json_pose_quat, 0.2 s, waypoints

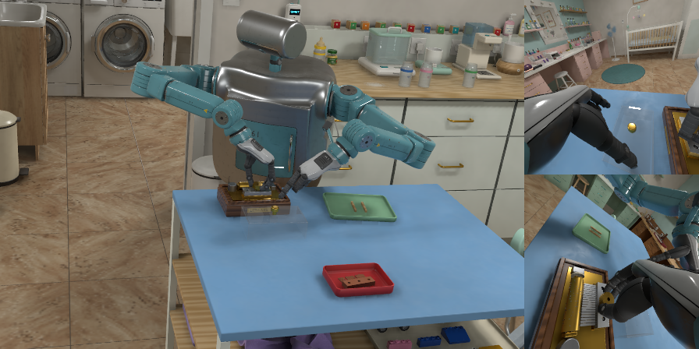R 474 52 888, 1 -1 -100, 6 100 -1, 19, tips 16 28 125, 24 62 125, 6 62 126. L 577 172 938, -19 -47 -86, -92 39 0, 68, tips 15 9 124, 15 -103 125, 6 -44 74. Base. Camera 2238 413 1680, -90 -18 -39, -23 97 9
{"right": {"position": [0.474, 0.052, 0.888], "rotation": [0.004, 0.028, 1.000, -0.003], "gripper": 0.019, "thumb": [0.016, 0.028, 0.125], "index": [0.024, 0.062, 0.125], "middle": [0.006, 0.062, 0.126]}, "left": {"position": [0.577, 0.172, 0.938], "rotation": [0.217, 0.532, -0.805, 0.146], "gripper": 0.068, "thumb": [0.015, 0.009, 0.124], "index": [0.015, -0.103, 0.125], "middle": [0.006, -0.044, 0.074]}, "base": [0.000, 0.000, 0.000]}

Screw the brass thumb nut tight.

{"right": {"position": [0.475, 0.052, 0.888], "rotation": [0.000, 0.188, 0.982, 0.001], "gripper": 0.004, "thumb": [0.017, 0.044, 0.120], "index": [0.022, 0.055, 0.123], "middle": [0.006, 0.054, 0.122]}, "left": {"position": [0.577, 0.173, 0.938], "index": [0.015, -0.103, 0.124]}}
